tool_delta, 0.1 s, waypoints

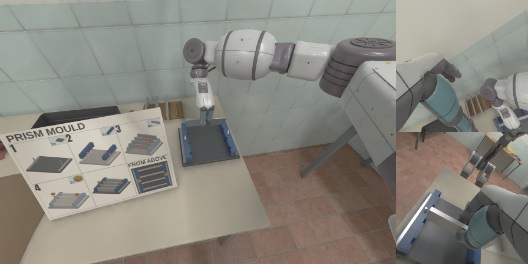R 31 457 470, 0 100 0, 9 0 -100, 6, tips 21 47 152, 29 73 155, 6 74 154. L -36 -12 464, 0 100 0, 20 0 -98, 119, tips 22 14 152, 30 -130 154, 6 -130 154. Base. Head -11 49. Camera 575, 0 75 66, 100 0 0

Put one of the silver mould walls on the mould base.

R504508500500500492494t503523491i500483494m500494497 L500500499500500500500 B500500500 E500500
